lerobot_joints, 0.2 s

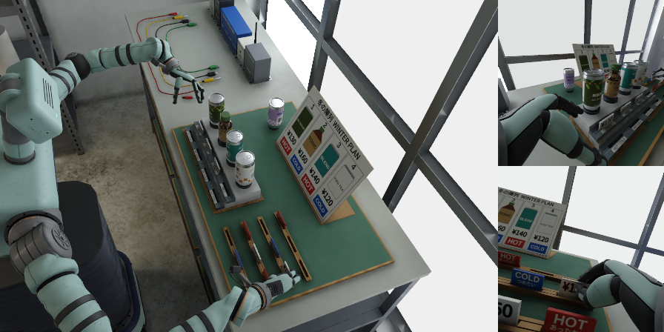R joints 38 77 -25 89 84 -22 43, 657 -400 36, 41 49 -77, 91 -26 33, 0, tips 16 48 98, 18 60 106, 4 59 106. L joints 48 73 -16 93 131 -70 36, 579 272 115, -18 -68 -71, -97 26 0, 74, tips 13 5 105, 18 -80 107, 4 -84 106. Torso joints 132. Base. Camera 357 -796 1089, 25 58 -78, 93 -35 4
{"right_j1.pos": 37.5, "right_j2.pos": 77.5, "right_j3.pos": -25.5, "right_j4.pos": 88.7, "right_j5.pos": 83.6, "right_j6.pos": -22.1, "right_j7.pos": 43.5, "right_grip.pos": 0, "right_thumb_x.pos": 15.7, "right_thumb_y.pos": 48.4, "right_thumb_z.pos": 97.9, "right_index_x.pos": 18.0, "right_index_y.pos": 59.9, "right_index_z.pos": 105.8, "right_middle_x.pos": 3.9, "right_middle_y.pos": 59.3, "right_middle_z.pos": 105.5, "left_j1.pos": 47.5, "left_j2.pos": 73.0, "left_j3.pos": -16.3, "left_j4.pos": 92.5, "left_j5.pos": 131.1, "left_j6.pos": -69.8, "left_j7.pos": 35.9, "left_grip.pos": 92, "left_thumb_x.pos": 12.9, "left_thumb_y.pos": 5.1, "left_thumb_z.pos": 104.7, "left_index_x.pos": 17.6, "left_index_y.pos": -79.9, "left_index_z.pos": 106.9, "left_middle_x.pos": 3.5, "left_middle_y.pos": -83.8, "left_middle_z.pos": 105.5, "t1.pos": 131.6, "forward.pos": 0.0, "left.pos": 0.0, "turn_left.pos": 0.0}

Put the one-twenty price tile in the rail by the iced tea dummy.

{"right_j1.pos": 37.6, "right_j2.pos": 77.4, "right_j3.pos": -25.5, "right_j4.pos": 88.6, "right_j5.pos": 83.6, "right_j6.pos": -22.1, "right_j7.pos": 43.3, "right_grip.pos": 0, "right_thumb_x.pos": 16.5, "right_thumb_y.pos": 55.1, "right_thumb_z.pos": 93.8, "right_index_x.pos": 17.9, "right_index_y.pos": 55.4, "right_index_z.pos": 104.6, "right_middle_x.pos": 4.2, "right_middle_y.pos": 58.2, "right_middle_z.pos": 105.3, "left_j1.pos": 47.6, "left_j2.pos": 73.0, "left_j3.pos": -16.3, "left_j4.pos": 92.5, "left_j5.pos": 131.1, "left_j6.pos": -69.8, "left_j7.pos": 35.9, "left_grip.pos": 93, "left_thumb_x.pos": 13.0, "left_thumb_y.pos": 5.2, "left_thumb_z.pos": 104.7, "left_index_x.pos": 17.9, "left_index_y.pos": -83.9, "left_index_z.pos": 105.7, "left_middle_x.pos": 3.6, "left_middle_y.pos": -84.0, "left_middle_z.pos": 105.5, "t1.pos": 131.5, "forward.pos": 0.0, "left.pos": 0.0, "turn_left.pos": 0.0}
